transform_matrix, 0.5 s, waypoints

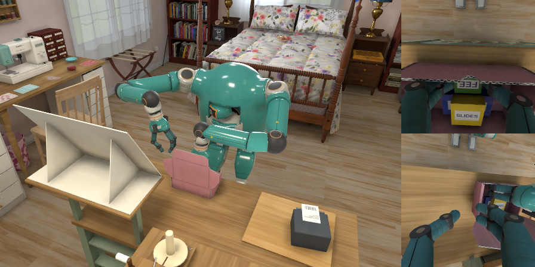R 460 -161 145, 4 27 -96, -14 96 26, 27, tips 0 -23 145, 12 21 147, -12 21 147. L 441 -7 22, 9 0 -100, 2 100 0, 47, tips 0 32 146, 12 -31 147, -12 -31 147. Base. Camera 1393 394 884, -79 -33 -52, -39 92 1
right matrix: -0.990 -0.137 0.040 0.460 -0.122 0.956 0.267 -0.161 -0.074 0.259 -0.963 0.145; gripper: 0.027; thumb: 0.000 -0.023 0.145; index: 0.012 0.021 0.147; middle: -0.012 0.021 0.147
left matrix: -0.996 0.019 0.087 0.441 0.019 1.000 -0.003 -0.007 -0.087 -0.001 -0.996 0.022; gripper: 0.047; thumb: 0.000 0.032 0.146; index: 0.012 -0.031 0.147; middle: -0.012 -0.031 0.147
base: 0.000 0.000 0.000

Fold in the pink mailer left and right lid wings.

right matrix: -0.819 -0.558 0.134 0.479 -0.510 0.815 0.276 -0.169 -0.263 0.157 -0.952 0.167; gripper: 0.023; thumb: 0.000 -0.021 0.145; index: 0.012 0.020 0.147; middle: -0.012 0.020 0.147
left matrix: -0.996 0.019 0.087 0.441 0.019 1.000 -0.003 -0.004 -0.087 -0.001 -0.996 0.083; gripper: 0.058; thumb: 0.000 0.038 0.146; index: 0.012 -0.037 0.147; middle: -0.012 -0.036 0.147
